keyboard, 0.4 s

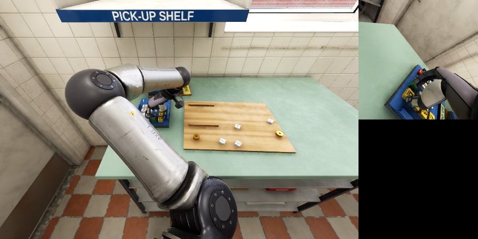R -92 409 435, 0 100 1, -100 0 1, 30, tips 13 17 105, 19 60 105, 5 60 104, -9 34 55. Base. Head -67 45. Camera 458, 0 70 71, 100 0 0

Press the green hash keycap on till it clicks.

> r13 s2 e7 z3 middle 0 1 0
